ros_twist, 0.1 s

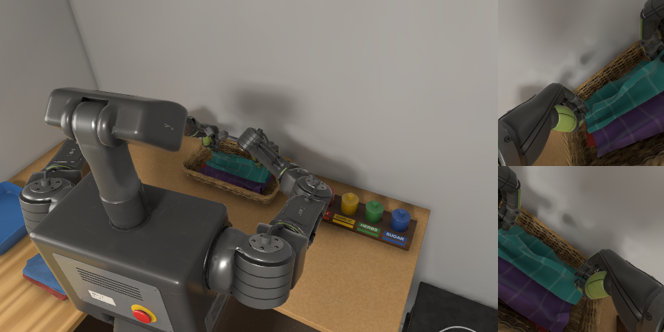R 645 8 79, 5 4 -100, 100 -7 5, 0, tips 16 43 123, 22 57 125, 4 56 124, -13 52 122, -28 54 110. L 670 199 75, 3 -6 -100, -98 20 -4, 0, tips 16 -47 121, 22 -56 125, 4 -52 123, -12 -50 121, -28 -52 109. Base. Camera -302 -354 971, 69 29 -66, 35 -93 -5

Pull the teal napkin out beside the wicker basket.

right_twist: {linear: {x: 0.000, y: 0.000, z: 0.000}, angular: {x: 0.00, y: 0.00, z: 0.00}}
right_gripper: {position: 0.000}
right_thumb: {thumb_x: 0.000, thumb_y: 0.000, thumb_z: 0.000}
right_index: {index_x: 0.000, index_y: 0.000, index_z: 0.000}
right_middle: {middle_x: 0.000, middle_y: 0.000, middle_z: 0.000}
right_ring: {ring_x: 0.000, ring_y: 0.000, ring_z: 0.000}
right_little: {little_x: 0.000, little_y: 0.000, little_z: 0.000}
left_twist: {linear: {x: 0.000, y: 0.000, z: 0.000}, angular: {x: 0.00, y: 0.00, z: 0.00}}
left_gripper: {position: 0.000}
left_thumb: {thumb_x: 0.000, thumb_y: 0.000, thumb_z: 0.000}
left_index: {index_x: 0.000, index_y: 0.000, index_z: 0.000}
left_middle: {middle_x: 0.000, middle_y: 0.000, middle_z: 0.000}
left_ring: {ring_x: 0.000, ring_y: 0.000, ring_z: 0.000}
left_little: {little_x: 0.000, little_y: 0.000, little_z: 0.000}
cmd_vel: {linear: {x: 0.000, y: 0.000}, angular: {z: 0.00}}
